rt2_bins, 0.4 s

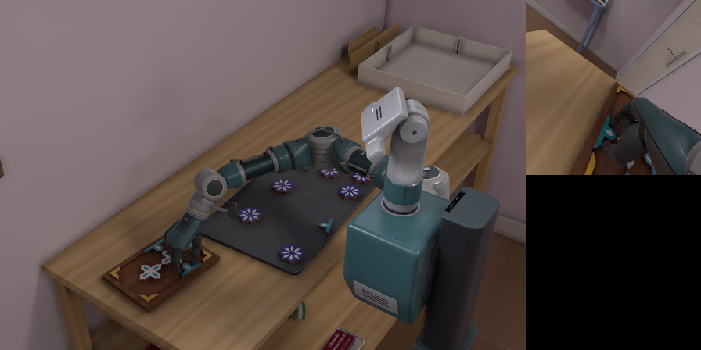R 554 130 869, 1 3 -100, 11 99 3, 19, tips 15 23 124, 16 70 126, 6 44 68, -10 41 61, -22 40 55. Base. Camera -396 1088 2091, 48 -66 -58, -81 -59 0

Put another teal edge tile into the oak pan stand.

0 128 128 134 128 128 128 205 128 128 128 127 128 127 128 128 130 128 128 130 128 128 129 128 128 128
